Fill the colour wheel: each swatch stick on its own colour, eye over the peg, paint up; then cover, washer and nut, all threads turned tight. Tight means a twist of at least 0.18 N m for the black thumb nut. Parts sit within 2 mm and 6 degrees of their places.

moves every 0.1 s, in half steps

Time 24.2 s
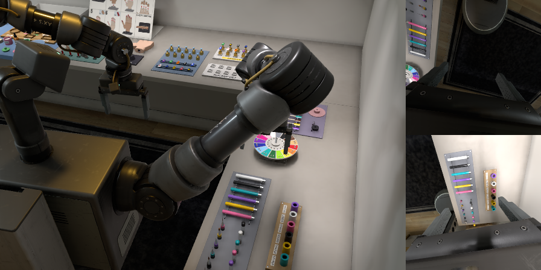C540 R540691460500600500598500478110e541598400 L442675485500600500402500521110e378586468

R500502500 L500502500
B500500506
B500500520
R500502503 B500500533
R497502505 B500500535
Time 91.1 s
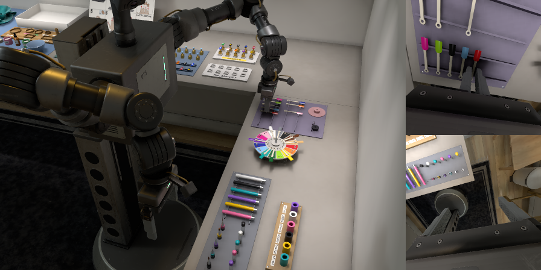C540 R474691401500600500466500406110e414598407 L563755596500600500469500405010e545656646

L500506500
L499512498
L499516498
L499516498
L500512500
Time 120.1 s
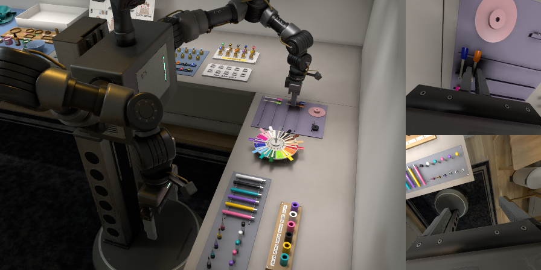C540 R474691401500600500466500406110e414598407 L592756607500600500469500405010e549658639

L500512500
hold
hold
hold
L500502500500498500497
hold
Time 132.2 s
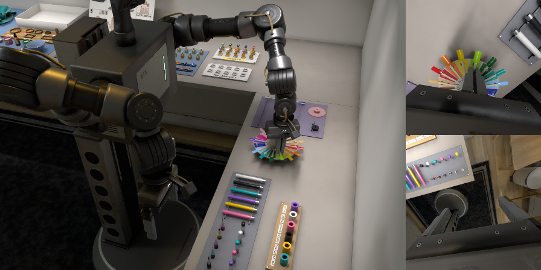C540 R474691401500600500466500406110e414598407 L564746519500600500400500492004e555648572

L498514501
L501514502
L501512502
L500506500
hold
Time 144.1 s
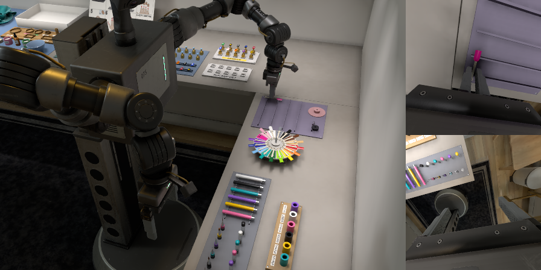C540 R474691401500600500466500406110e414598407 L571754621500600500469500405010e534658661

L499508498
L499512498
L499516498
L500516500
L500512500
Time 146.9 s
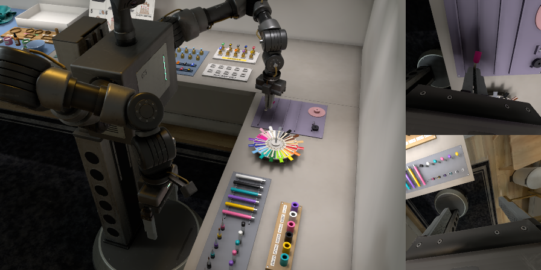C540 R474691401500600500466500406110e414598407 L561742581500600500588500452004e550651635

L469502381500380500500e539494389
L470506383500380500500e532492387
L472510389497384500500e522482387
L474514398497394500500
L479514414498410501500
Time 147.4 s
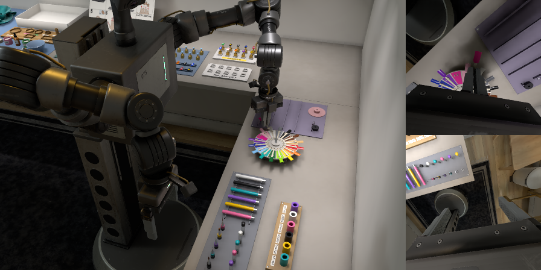C540 R474691401500600500466500406110e414598407 L555744553500600500590500545004e557649608

L482516433500430500500
L489514455500450500500
L493512472500470500500
L496508485498484501500
L498504494
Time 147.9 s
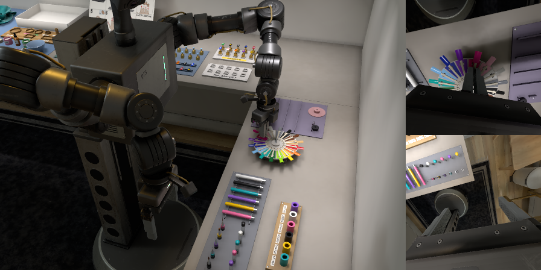C540 R474691401500600500466500406110e414598407 L552746542500600500566500575004e559653597

hold
hold
L501506502
L501510502
L498514501
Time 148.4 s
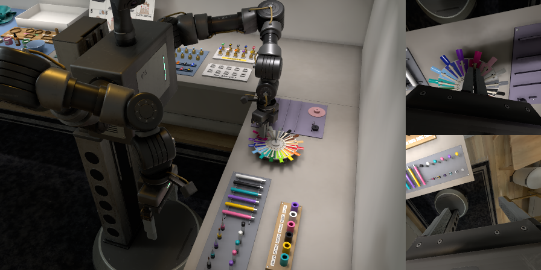C540 R474691401500600500466500406110e414598407 L552747542499600500565500576004e559654597

L498516501
hold
hold
hold
L500502500500500500510
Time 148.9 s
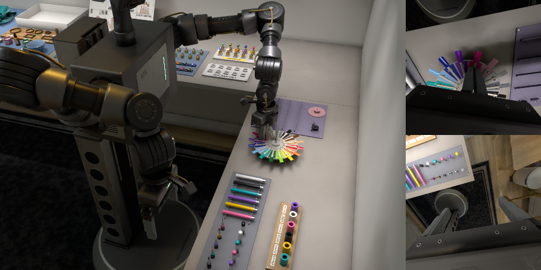C540 R474691401500600500466500406110e414598407 L552749542499600500565500576004e559655597

L500502500500500500506
hold
hold
hold
hold
L500498500
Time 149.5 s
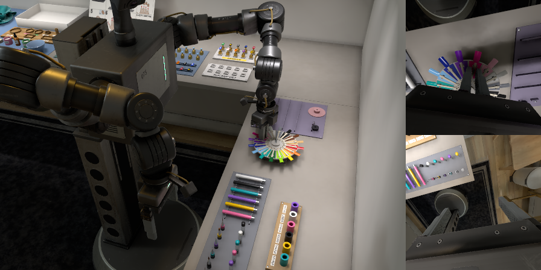C540 R474691401500600500466500406110e414598407 L552749542499600500565500576010e559655597

L501488502
L508482507
L518480513
L537484530e495474532
L559486548
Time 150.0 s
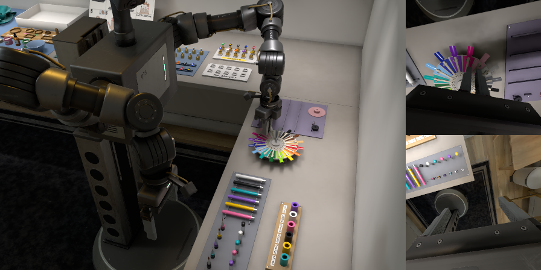C540 R474691401500600500466500406110e414598407 L557744546499600500565500576010e559652600

L585490567499502498500
L601494583
L615498595502504499500
L618500595e491494549
L621506595502504499500e492494535
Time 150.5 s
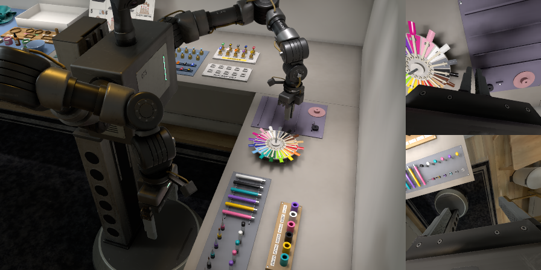C540 R474691401500600500466500406110e414598407 L582743567500600500567500574010e556651616

L621512595
L619522597500504500500
L615532595
L605538585500502497500
L589542569500502497500
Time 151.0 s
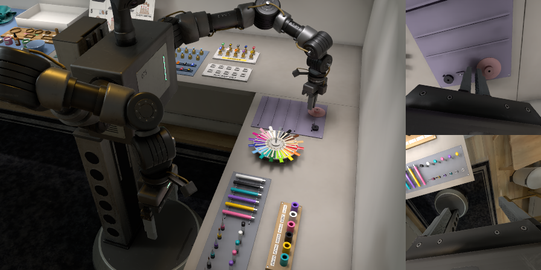C540 R474691401500600500466500406110e414598407 L609749589499600499569501573010e557656616

L563538547
L538530528502502499500
L520520515
hold
hold
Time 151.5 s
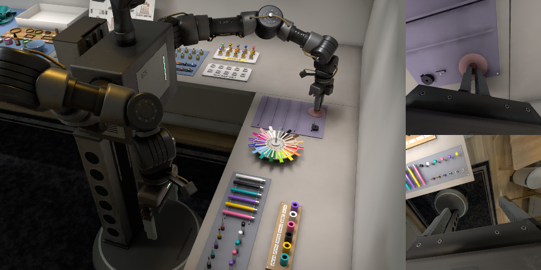C540 R474691401500600500466500406110e414598407 L616754595500600500569500572010e559663609

hold
L502502499500500500523
hold
hold
hold
hold
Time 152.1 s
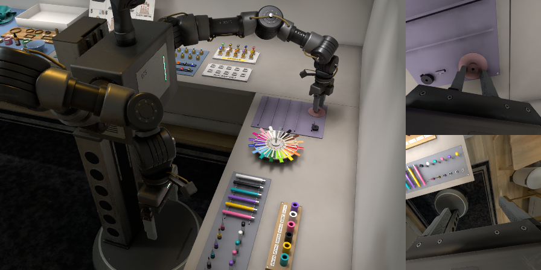C540 R474691401500600500466500406110e414598407 L616754595500600500569500572033e559663608

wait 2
L497506500
L497512500e500510503
L497518500e498518501
L498520501e500516500
L501518502e500512497
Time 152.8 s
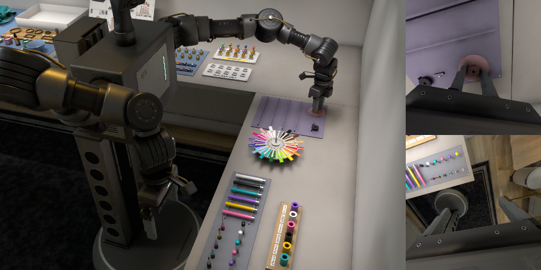C540 R474691401500600500466500406110e414598407 L616756595500600500569500572033e559666608

L500514500
hold
L500504500
hold
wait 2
L500502500500500500487
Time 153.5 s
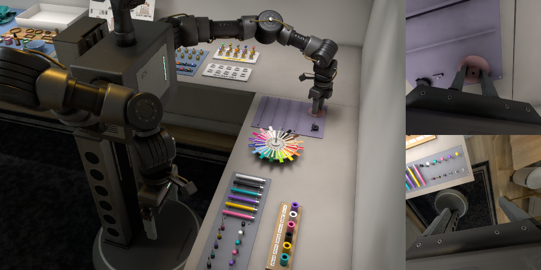C540 R474691401500600500466500406110e414598407 L616758595500600500570500572033e559667608

hold
hold
hold
L499484498
L499452498500500500494
L495424494
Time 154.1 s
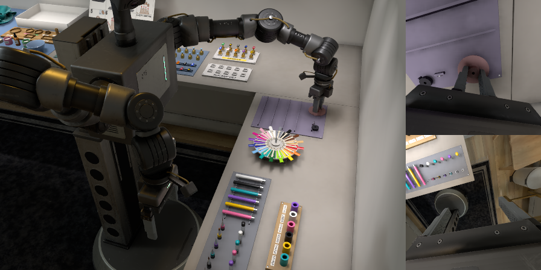C540 R474691401500600500466500406110e414598407 L616754595500600500570500572025e559665609

L485418484
L467428465
L451438442
L432454422e489444519
L415468401e492452506
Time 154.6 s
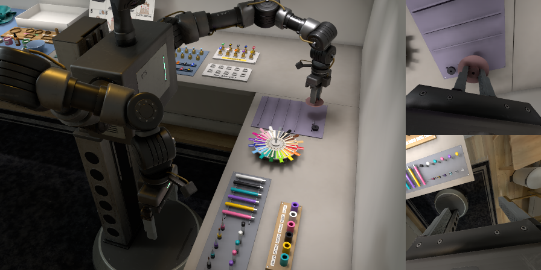C540 R474691401500600500466500406110e414598407 L607737585500600500569500572025e557652615

L404484390e494454489
L401494387e499468473
L400502385e503482459
L399508384e506492447
L400512385
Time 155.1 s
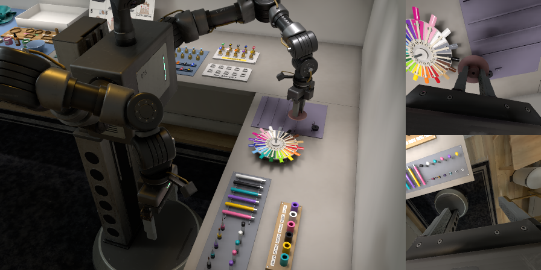C540 R474691401500600500466500406110e414598407 L584735558500600500569500572025e557646608

L402514389
L414516400
L428518417
L449514441
L465512464
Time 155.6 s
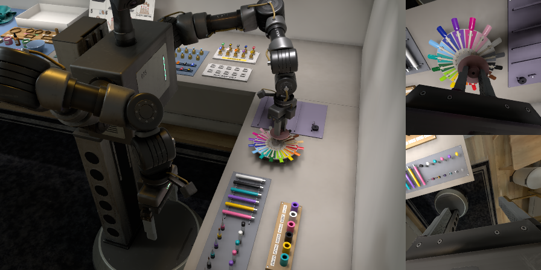C540 R474691400500600500466500406110e414598407 L565738535500600500570500572025e558649592

L482508481e498494481
hold
hold
hold
hold
L501504502
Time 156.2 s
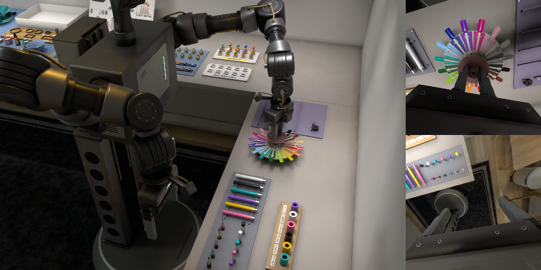C540 R474691401500600500466500406110e414598407 L563739533500600500570500572025e558648589

L501506502
L500510500
L500512500
L500514500
L500514500
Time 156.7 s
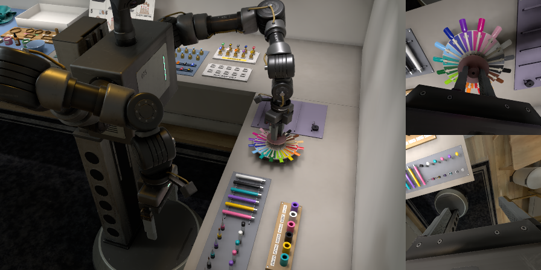C540 R474691401500600500466500406110e414598407 L563741533500600500570500572025e558650589

L500514500
L500512500
L500512500
L500512500
L500514500
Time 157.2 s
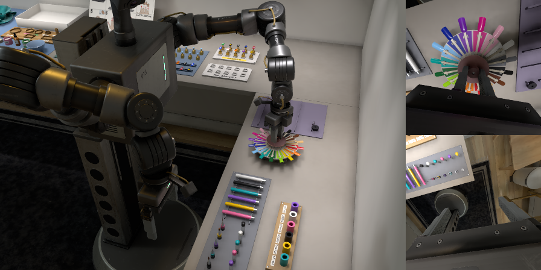C540 R474691401500600500466500406110e414598407 L563744533500600500570500572025e558652589

L500514500
L500514500
L500512500
hold
hold
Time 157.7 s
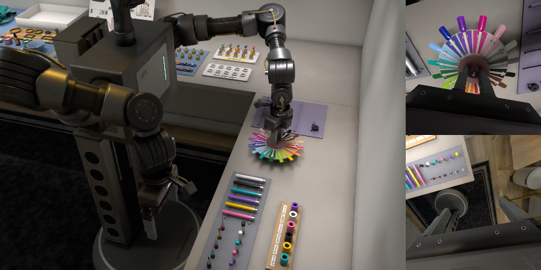C540 R474691401500600500466500406110e414598407 L563746533500600500570500572025e559653589

hold
L500502500500500500510
L500502500500500500508
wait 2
L498500501
L500484503
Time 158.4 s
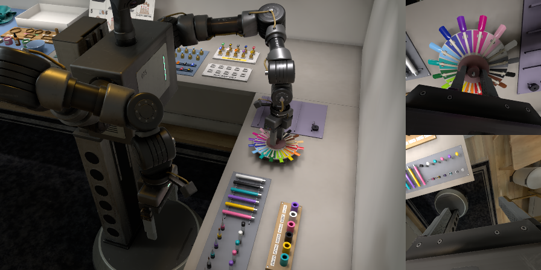C540 R474691401500600500466500406110e414598407 L563746533500600500570500572033e559653589

L504466505500502500500
L517458515500510500500
L535460531500524500500
L564468557500542500500
L588478578500558500500e494466556
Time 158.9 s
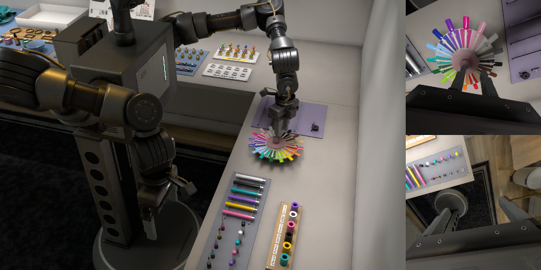C540 R474691400500600500466500406110e414598407 L569737538500600500579500561033e558647594

L605492592500572500500e494476553
L612506597500578500500e495486545
L614530600500580500500e500506531
L617552601500580497500e505530519
L607572591500572497500e511562507
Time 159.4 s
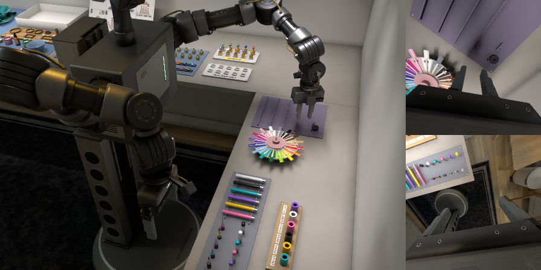C540 R474691401500600500466500406110e414598407 L595740562499600500600501503033e557647604

L594578581500564497500e512578498
L565570558500546500500e508568488
L539552535502528499500
L517530515500514497500
hold
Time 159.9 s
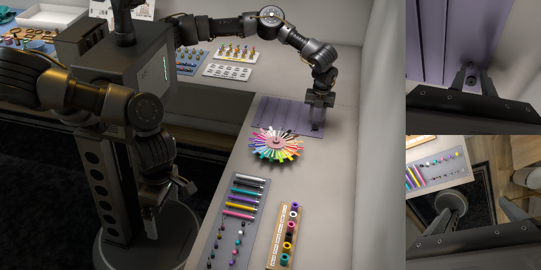C540 R474691401500600500466500406110e414598407 L610754575500600500595500469033e559661602

hold
hold
hold
hold
L499508498500500500486
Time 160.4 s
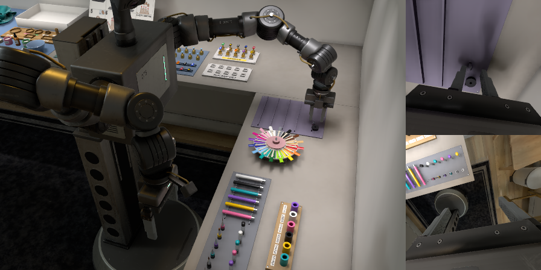C540 R474691401500600500466500406110e414598407 L610754575500600500595500468033e559661602

L497514500
L497518500
L500516500
L503510500
L504506499
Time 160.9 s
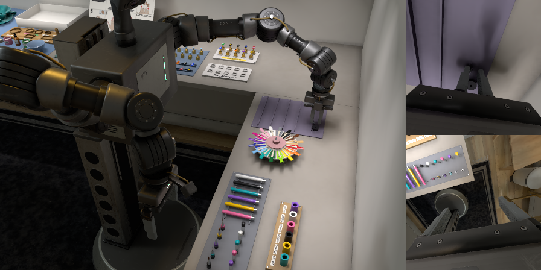C540 R474691401500600500466500406110e414598407 L610757575500600500595500468019e559663602

L504502499
L505502496
L507502497
L507502497
L507502499
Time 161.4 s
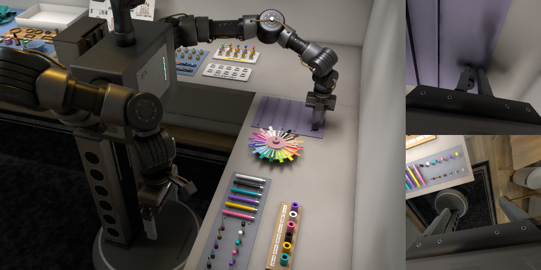C540 R474691401500600500466500406110e414598407 L611757574500600500595500468019e559663600

L506502498
L507502497
L507502497
hold
hold
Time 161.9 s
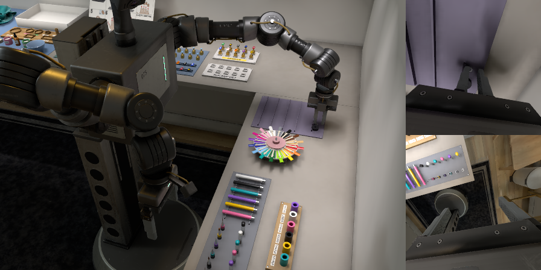C540 R474691401500600500466500406110e414598407 L613757574500600500595500468019e560664597

hold
L500500500500490500500
L500498500500476500500
L498496501500450500500
L498494501500424500500
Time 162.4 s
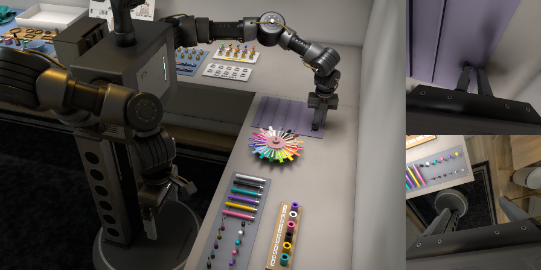C540 R474691401500600500466500406110e414598407 L613756574500600500600500490019e560665598

L496492501500402500500
L496494498500390500500
L494498499500386500500
L497500500498386501500e501504504
L496502501498392501500e499494506
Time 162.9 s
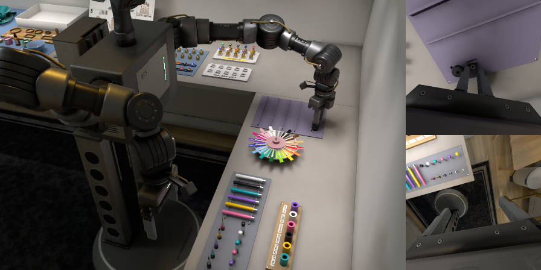C540 R474691401500600500466500406110e414598407 L612755574500600500569500573019e559668599

L497502500500404500500
L497502500500430500500
L498502501500458500500e501492504
L500502500500480500500
hold
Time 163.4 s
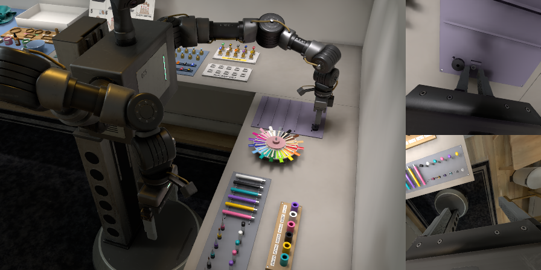C540 R474691401500600500466500406110e415598407 L611755574500600500531500595019e559667600

hold
hold
L500506503
L500512503
L500518503
L498522501
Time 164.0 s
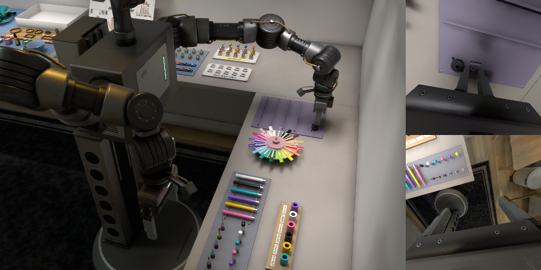C540 R474691401500600500466500406110e414598407 L611756574500600500531500595019e559668600

L500520500
L500516500
L500510500
hold
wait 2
L500506500500500500481
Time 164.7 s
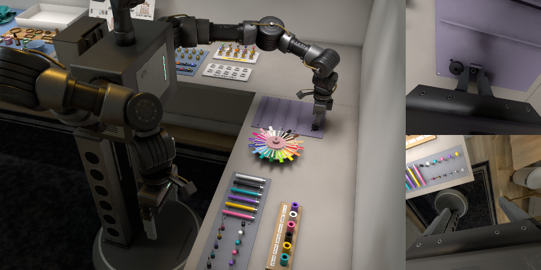C540 R474691401500600500466500406110e414598407 L611759574500600500531500595019e559670599

hold
hold
hold
L500484500
L499444498
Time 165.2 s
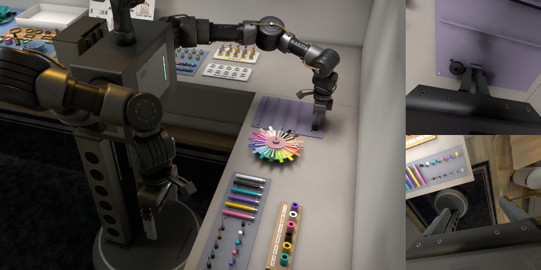C540 R474691401500600500466500406110e414598407 L611758574500600500531500595010e559670600

L491410492500502500500e499424521
L475402479500506500500e496408521
L448416457501514502500e492414519
L422434435501520502500e489416512
L399460417500528503500e490438503
